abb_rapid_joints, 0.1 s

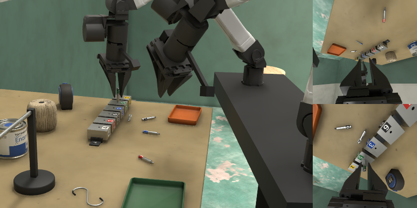R joints 18 42 72 65 100 87, 481 -148 60, 7 -16 -98, 94 35 0, 18. L joints 29 -3 121 26 74 -21, 358 97 143, 36 -52 -78, 82 57 0, 24. Camera 419 1121 461, -4 -95 -32, -100 2 4
T_ROB_R: MoveAbsJ [18.2,42.4,71.9,65.0,100.1,87.4], vmax, fine, tool0;
T_ROB_R: g_MoveTo 17.8;
T_ROB_L: MoveAbsJ [29.1,-3.3,121.1,26.1,73.9,-20.9], vmax, fine, tool0;
T_ROB_L: g_MoveTo 23.6;

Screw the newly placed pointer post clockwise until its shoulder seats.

T_ROB_R: MoveAbsJ [18.2,42.4,72.0,60.6,98.6,62.2], vmax, fine, tool0;
